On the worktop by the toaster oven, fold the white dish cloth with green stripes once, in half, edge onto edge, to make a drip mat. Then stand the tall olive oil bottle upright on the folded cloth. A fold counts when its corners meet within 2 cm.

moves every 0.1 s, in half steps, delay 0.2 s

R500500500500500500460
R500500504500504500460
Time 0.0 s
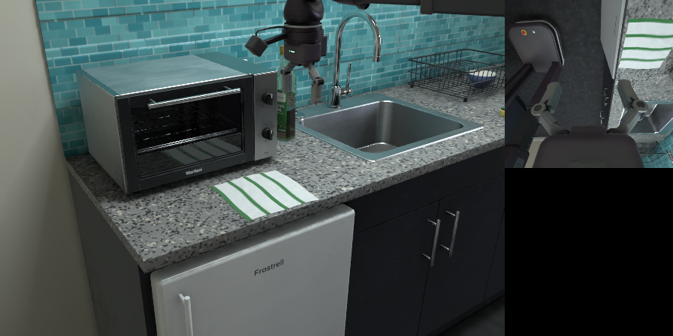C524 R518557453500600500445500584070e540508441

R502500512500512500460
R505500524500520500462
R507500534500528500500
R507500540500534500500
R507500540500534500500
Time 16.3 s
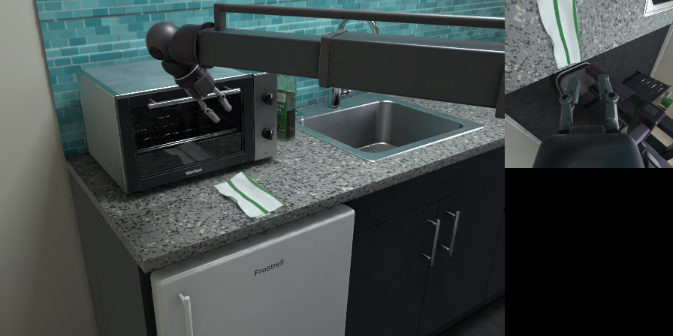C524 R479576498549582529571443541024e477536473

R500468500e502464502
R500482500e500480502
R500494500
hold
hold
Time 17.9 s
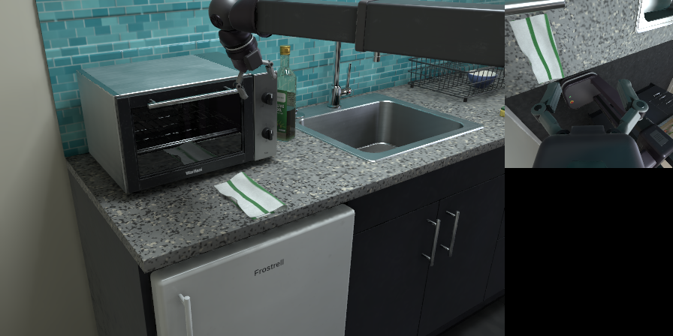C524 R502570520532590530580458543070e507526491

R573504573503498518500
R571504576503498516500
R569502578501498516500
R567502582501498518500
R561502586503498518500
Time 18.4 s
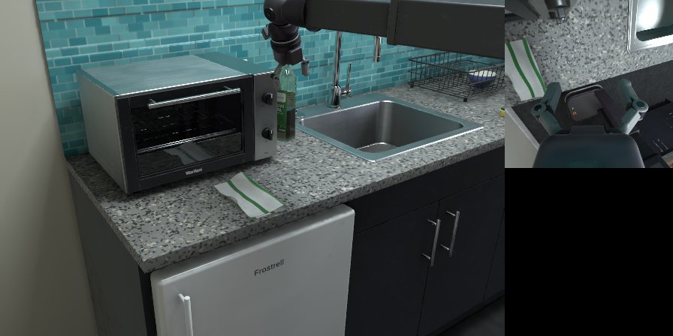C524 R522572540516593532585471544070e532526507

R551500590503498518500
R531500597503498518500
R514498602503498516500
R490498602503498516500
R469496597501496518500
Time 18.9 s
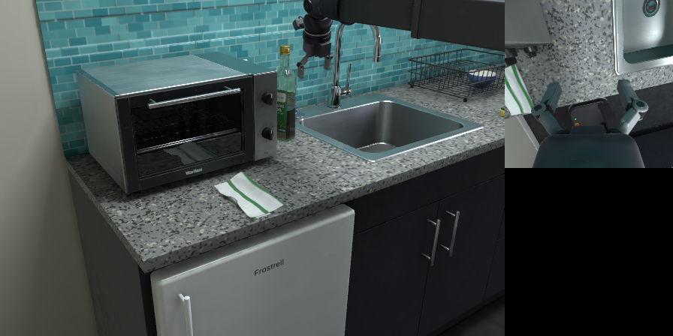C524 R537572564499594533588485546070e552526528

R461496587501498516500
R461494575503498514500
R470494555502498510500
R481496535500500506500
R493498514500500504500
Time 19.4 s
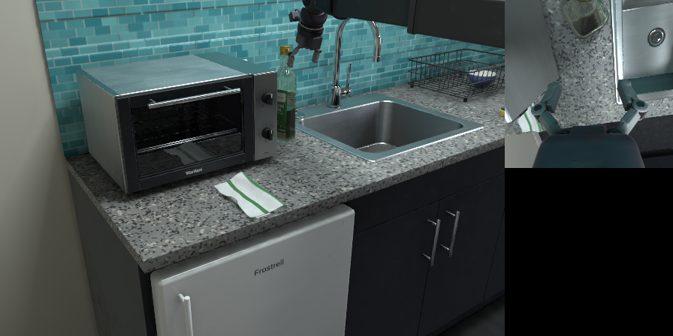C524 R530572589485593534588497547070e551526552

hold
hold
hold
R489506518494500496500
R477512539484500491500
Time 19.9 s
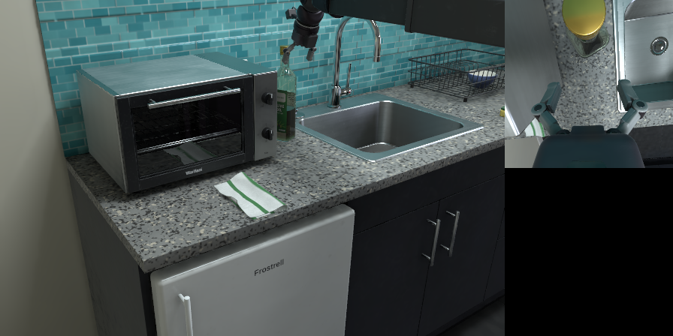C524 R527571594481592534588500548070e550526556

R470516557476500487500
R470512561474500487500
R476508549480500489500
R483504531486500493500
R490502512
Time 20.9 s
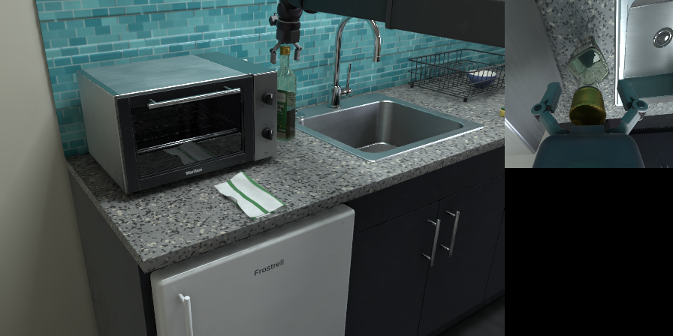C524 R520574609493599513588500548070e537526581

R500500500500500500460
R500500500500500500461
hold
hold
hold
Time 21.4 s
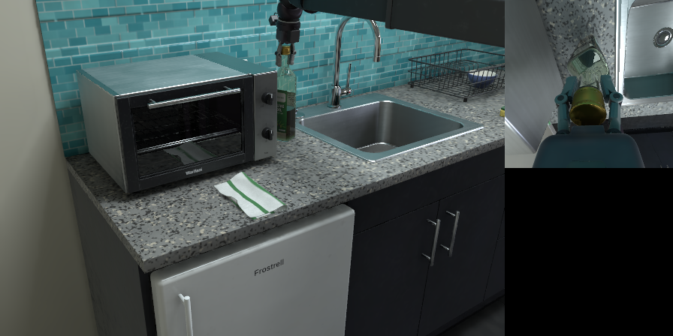C524 R520574609493599513588500548028e537526581

hold
hold
R500496500
R500482500e500482498
R500466498e500468498
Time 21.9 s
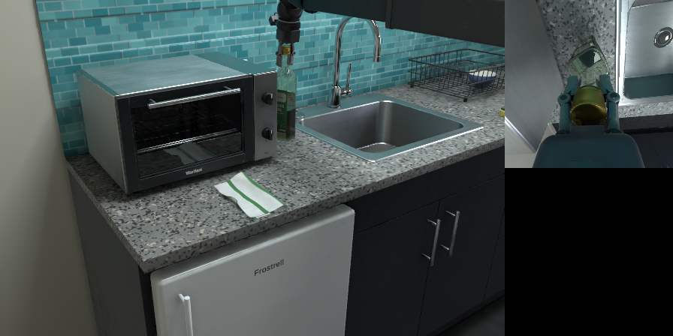C524 R520574609493599513588500548027e537526582

R500458496e500462498
R500464498e500470498
R500480500e500486498
Re500498498
hold
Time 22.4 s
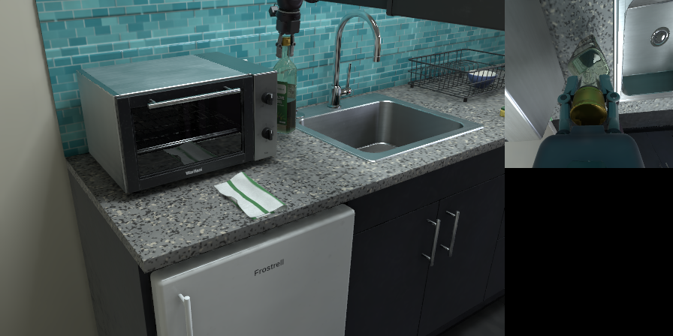C524 R520568609493599513588500548027e537519581

hold
hold
R505498486
R513498472
R522498455
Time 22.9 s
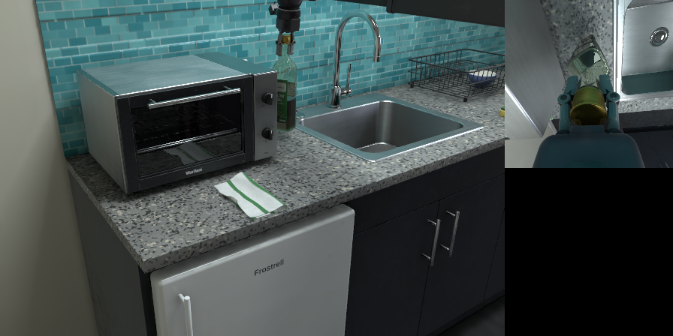C524 R520567609493599513588500548027e537518581

R530498445
R538498431
R543498418
R547498406
R546498400
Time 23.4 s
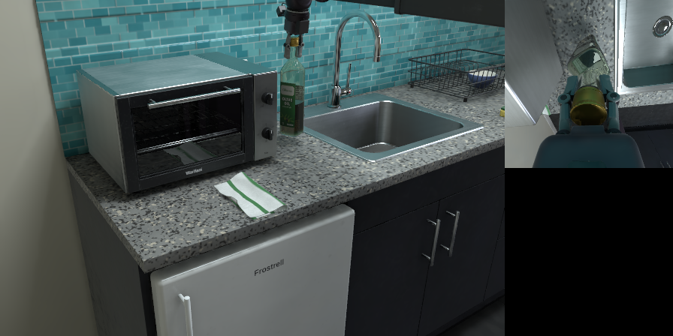C524 R526567597493599513588500548027e543518569

R540500394
R532500393
R516498391
R500498390
R476498393
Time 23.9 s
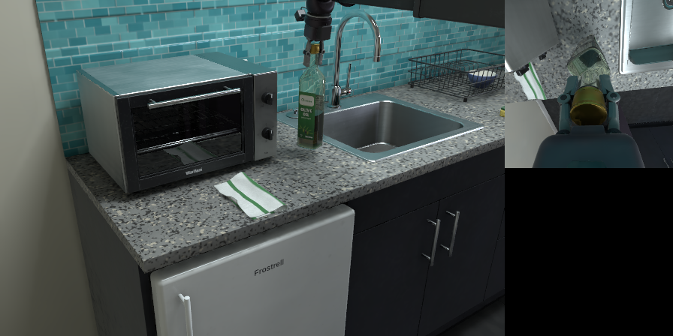C524 R537567570493599513588500548027e555518543

R456500399
R441500408
R431500412
R425500417
R421500421
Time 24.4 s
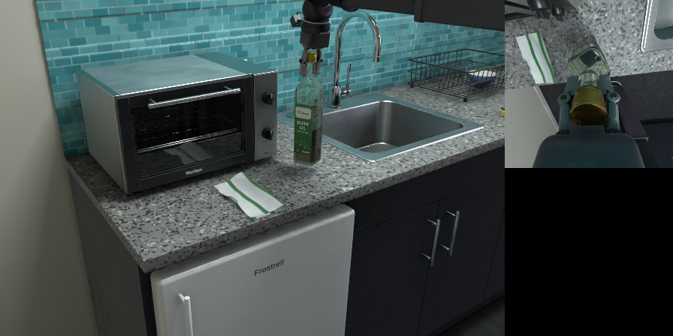C524 R530567542493599513588500548027e549518516

R419500423
R419498425
R428498433
R436498442
R448498454
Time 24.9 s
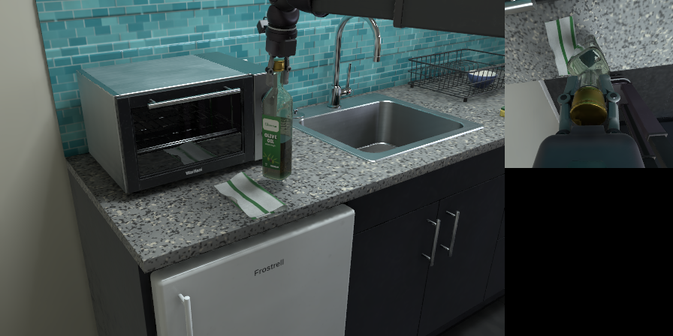C524 R509567521493599513588500548027e531518497

R459498463
R473498475
R483498485
R492498492
hold
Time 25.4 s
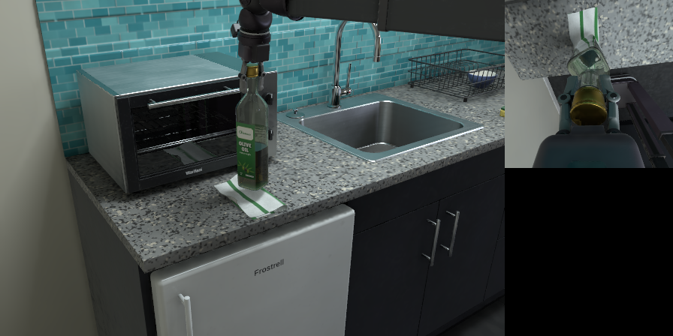C524 R496567509493599513588500548027e519518487

hold
hold
R502504498e502508498
R502516498e502520498
R500530500e502532500
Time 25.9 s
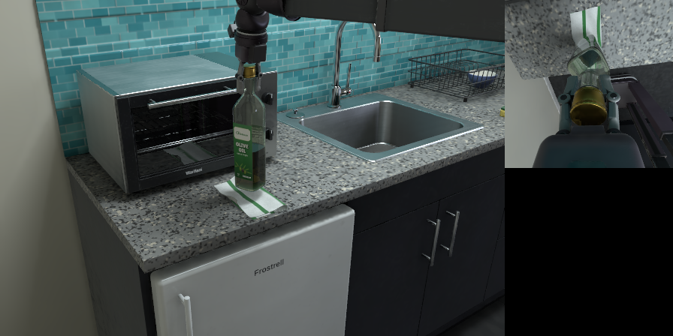C524 R494567508493599513588500548027e518518487

R500536500e502540500
R500530500e502534498
Re502518500
R502500498
hold
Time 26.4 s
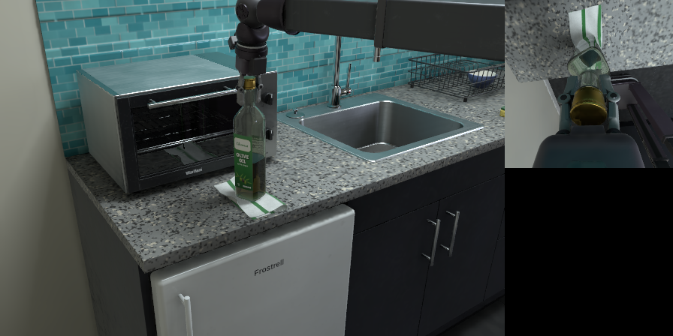C524 R494574508493599513588500548027e518525487

hold
hold
R500504500500500500536
hold
hold
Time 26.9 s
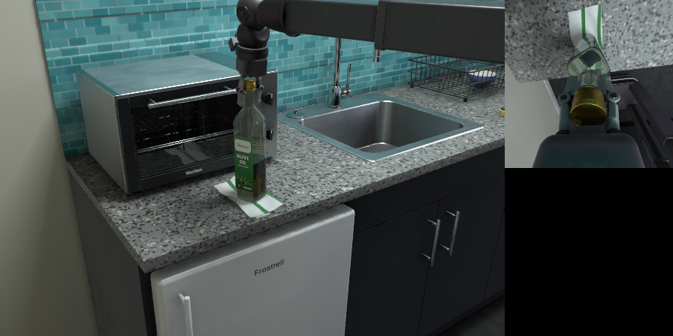C524 R495574508493599513588500548027e518526487

hold
hold
hold
R500500496500500500460
R507500484500500500460
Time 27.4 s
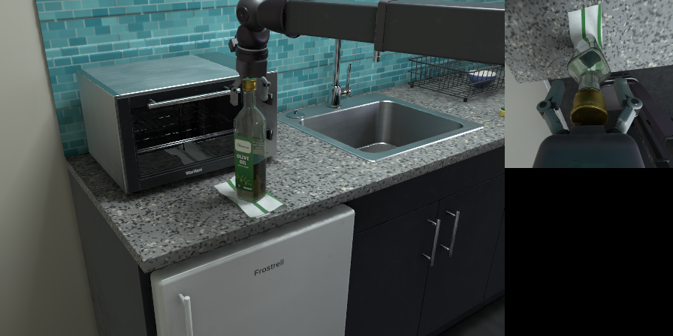C524 R495574508493599513588500548063e518526487

R519498465500500500472
R530498443
R537500429500500500503
R541500422
R543500420500500500520
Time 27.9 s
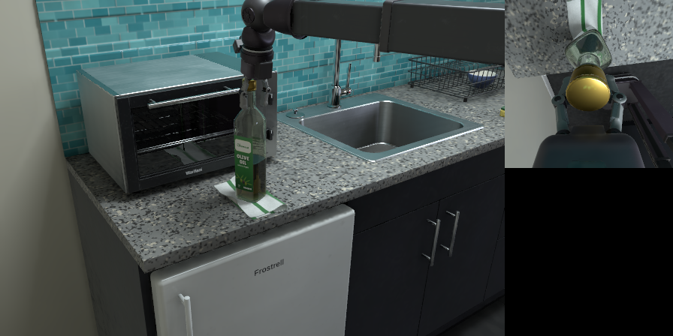C524 R498574501493599513588500548035e522526480

R539500427
R534500437500500500510
R522500453
R515500469
R508500488
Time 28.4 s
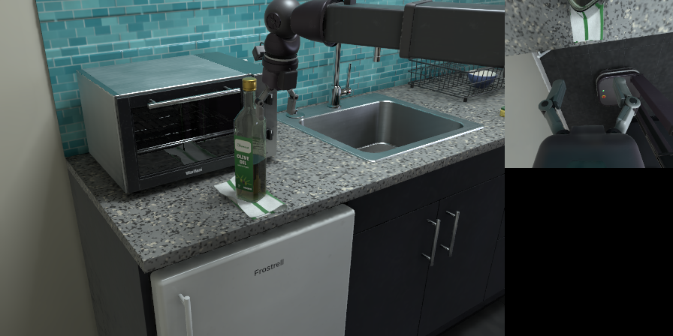C524 R509574481493599513588500548062e533526461

hold
hold
hold
hold
hold
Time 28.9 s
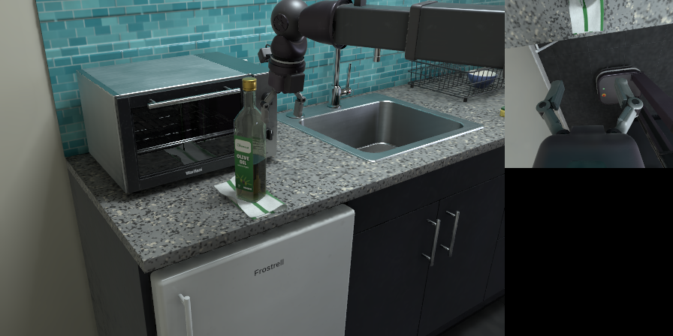C524 R511574478493599513588500548063e536526457

hold
hold
hold
hold
hold
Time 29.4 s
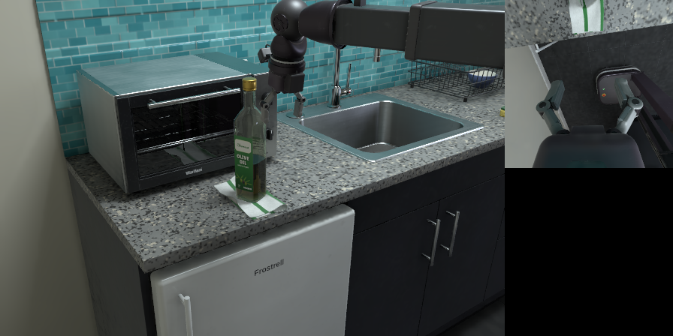C524 R511574478493599513588500548063e536526457

hold
hold
hold
hold
hold
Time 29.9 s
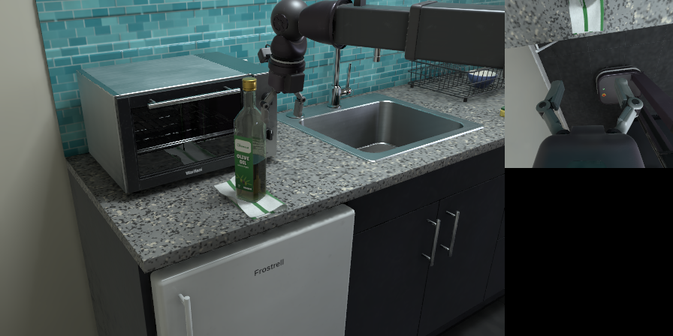C524 R511574478493599513588500548063e536526457

done
